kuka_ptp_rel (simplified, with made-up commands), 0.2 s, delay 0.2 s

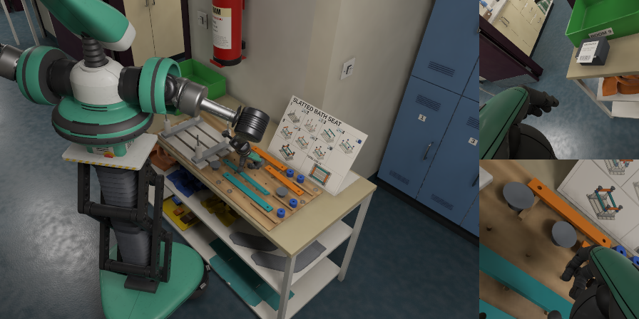R joints -33 75 -17 105 21 -42 91, 262 -449 53, -16 13 -98, 76 -62 -21, 25, tips 16 19 106, 16 75 108, 6 43 74, -10 40 66, -21 39 60. L joints 23 123 -50 138 56 -24 58, 328 379 331, 0 0 -100, -100 -1 0, 96, tips 15 12 123, 21 -106 124, 4 -106 125, -13 -107 122, -28 -104 102. Torso joints 421. Base. Camera -1022 -634 1220, 75 13 -65, 18 -98 2

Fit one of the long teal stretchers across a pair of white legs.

R: PTP_REL {A1 3.50, A2 -4.00, A3 -2.39, A4 -2.92, A5 -0.04, A6 -0.11, A7 -3.53}
R: GRIP(25.0)
